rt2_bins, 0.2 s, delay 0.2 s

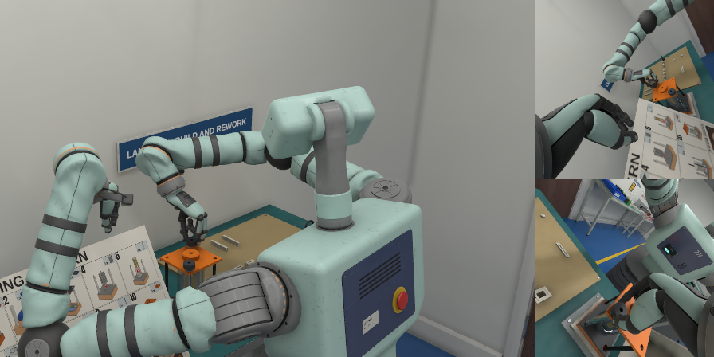R 476 -77 170, 0 0 -100, -100 -8 0, 10, tips 9 23 104, 14 53 105, 6 38 53. L 426 199 324, 10 -14 -99, -58 80 -17, 9, tips 13 -29 105, 18 -50 105, 4 -50 106. Base. Camera -573 1013 957, 57 -73 -39, -78 -63 5

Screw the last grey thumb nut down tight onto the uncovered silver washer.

0 128 128 128 128 128 128 255 128 128 128 128 128 128 128 128 128 128 128 128 128 128 128 229 128 128 128 128 128 128 128 128 128 128 128 128
